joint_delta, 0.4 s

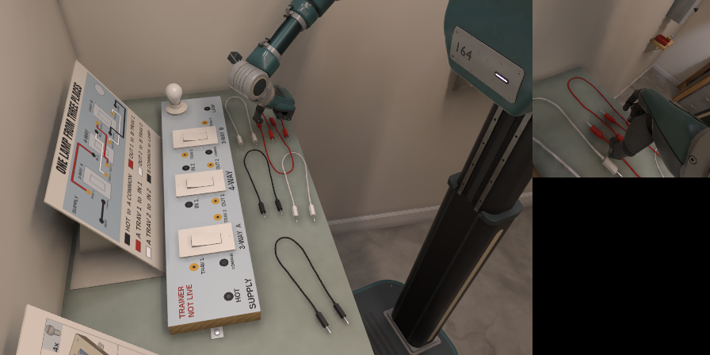R joints -9 66 -29 98 54 -99 -160, 219 -462 42, 4 -23 -97, -99 -13 -1, 37, tips 15 10 118, 16 80 113, 6 43 74, -10 40 66, -21 39 60. Torso joints 899. Base. Camera 609 394 787, -28 -63 -72, -92 39 1

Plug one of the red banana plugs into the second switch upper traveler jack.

R500497497497494505500479t502516488i502490494m500500500r500500500l500500500 B500500500
